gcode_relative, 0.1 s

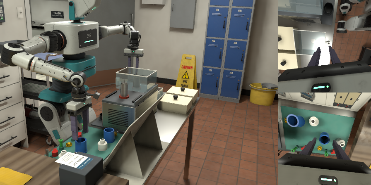R 382 -468 94, 0 0 -100, -2 -100 0, 73. L 319 291 202, 0 -1 -100, -98 -21 0, 36. Base. Camera 1041 -1440 687, -34 88 -32, 93 37 3

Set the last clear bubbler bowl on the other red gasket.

T2 G91 G1 X-0.3 Y2.5 Z-20.4 A0.2 B0.2 C-3.5 S35.9
